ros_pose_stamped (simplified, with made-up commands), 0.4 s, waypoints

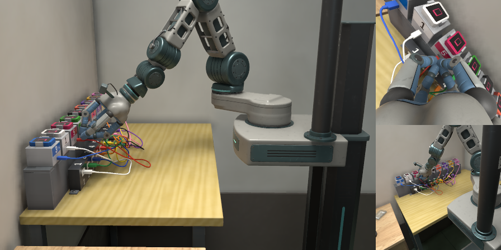R 623 145 137, 73 25 -64, 25 -96 -8, 9, tips 0 -17 158, 8 0 157, 0 11 158, -9 0 157. Base. Camera 267 1257 479, 5 -96 -27, -100 -5 0
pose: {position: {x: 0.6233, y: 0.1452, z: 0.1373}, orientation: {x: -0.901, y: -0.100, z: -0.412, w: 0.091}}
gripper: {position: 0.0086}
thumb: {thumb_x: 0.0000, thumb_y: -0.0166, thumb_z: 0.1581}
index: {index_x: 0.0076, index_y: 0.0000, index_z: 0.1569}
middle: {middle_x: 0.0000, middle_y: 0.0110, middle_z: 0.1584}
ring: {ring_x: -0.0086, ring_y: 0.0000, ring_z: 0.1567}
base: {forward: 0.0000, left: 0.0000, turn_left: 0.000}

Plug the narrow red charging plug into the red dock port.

pose: {position: {x: 0.6273, y: 0.1455, z: 0.1378}, orientation: {x: -0.901, y: -0.099, z: -0.413, w: 0.091}}
gripper: {position: 0.0000}
thumb: {thumb_x: 0.0000, thumb_y: 0.0004, thumb_z: 0.1491}
index: {index_x: -0.0129, index_y: 0.0000, index_z: 0.1434}
middle: {middle_x: 0.0000, middle_y: -0.0125, middle_z: 0.1428}
ring: {ring_x: 0.0114, ring_y: 0.0000, ring_z: 0.1432}
